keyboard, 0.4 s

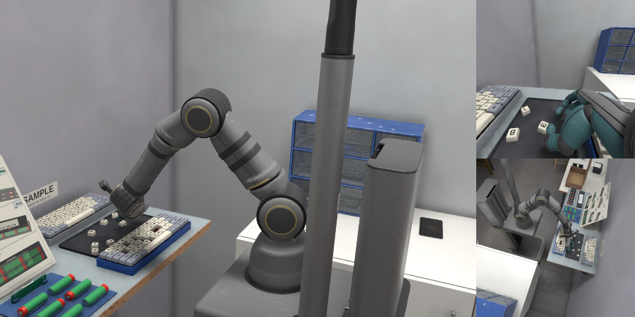R -282 605 1303, -53 73 43, 63 -1 78, 10, tips 14 23 91, 14 56 91, 5 36 62. Base. Camera 635, 1 31 95, 100 -4 0

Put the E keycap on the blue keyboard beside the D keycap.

> a5 f4 w4
